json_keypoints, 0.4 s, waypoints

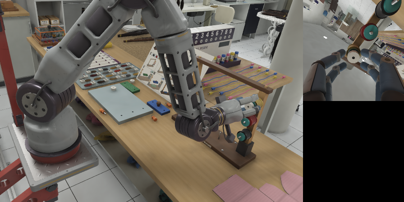R 804 -329 258, 100 0 -3, -1 80 -60, 34, tips 19 -25 147, 18 25 147, -18 25 147, -18 -25 147. Base. Camera 120 -678 648, 54 67 -51, 81 -59 8
{"arm": {"points": [683.9, -329.0, 261.6, 804.2, -351.1, 274.1, 803.4, -307.9, 242.0], "thumb": [18.7, -25.1, 146.8], "index": [18.4, 24.7, 146.7], "middle": [-18.4, 24.6, 146.9], "ring": [-18.4, -25.3, 147.0]}, "base": [0.0, 0.0, 0.000]}

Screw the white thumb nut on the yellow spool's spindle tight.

{"arm": {"points": [684.2, -316.2, 254.5, 804.9, -317.1, 278.3, 803.4, -316.9, 224.3], "thumb": [18.7, -25.3, 147.2], "index": [18.4, 24.9, 147.0], "middle": [-18.4, 25.1, 147.2], "ring": [-18.4, -25.4, 146.9]}, "base": [0.0, 0.2, 0.000]}
